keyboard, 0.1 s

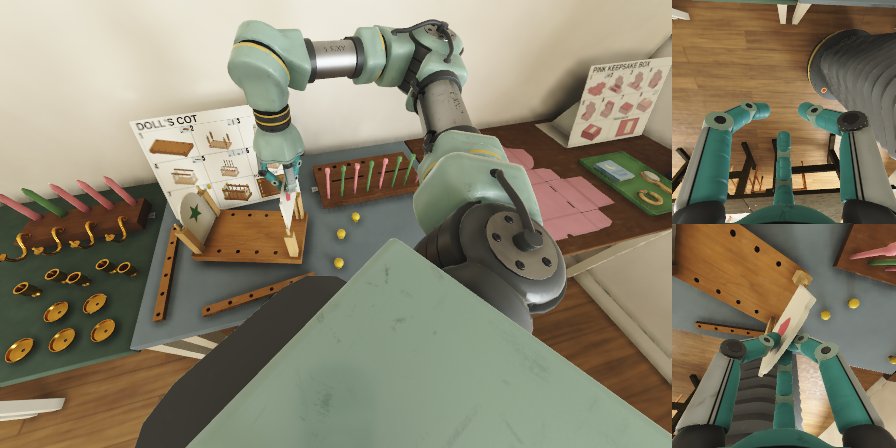R -110 364 368, -3 100 0, 100 3 -4, 1, tips 0 -12 146, 5 4 146, -6 4 145. L -483 282 -118, 0 100 0, 70 0 72, 38, tips 0 27 147, 23 -14 147, -23 -13 147. Base. Head -46 54. Camera 607, 0 81 58, 100 0 0

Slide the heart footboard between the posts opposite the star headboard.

R> f2 z5
